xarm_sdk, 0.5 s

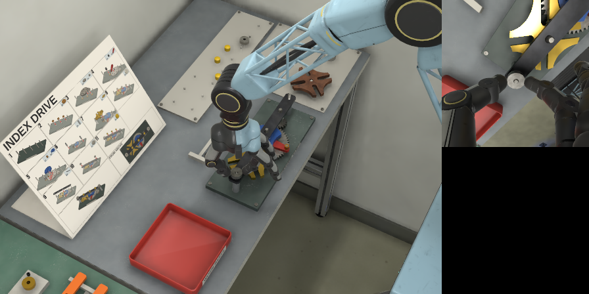R 618 81 89, -2 -2 -100, -80 -60 3, 26, tips 0 -25 175, 30 96 176, 0 24 179, -30 96 176. Base. Camera 154 940 1371, 32 -54 -78, -86 -51 0
arm.set_servo_cartesian([618.5, 81.3, 89.0, 178.3, 0.0, -53.1])
arm.set_gripper_position(144)
arm.move_thumb(0.0, -24.8, 175.4)
arm.move_index(30.3, 95.7, 176.3)
arm.move_middle(0.0, 24.3, 178.7)
arm.move_ring(-30.3, 95.5, 176.3)
base.move(0.0, 0.0, 0.0)

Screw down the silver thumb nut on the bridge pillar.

arm.set_servo_cartesian([618.2, 80.7, 90.5, 178.6, 0.5, 0.1])
arm.set_gripper_position(201)
arm.move_thumb(0.0, -30.1, 175.4)
arm.move_index(30.3, 118.0, 162.6)
arm.move_middle(0.0, 28.9, 178.4)
arm.move_ring(-30.3, 114.3, 165.2)
base.move(-0.1, 0.0, 0.0)
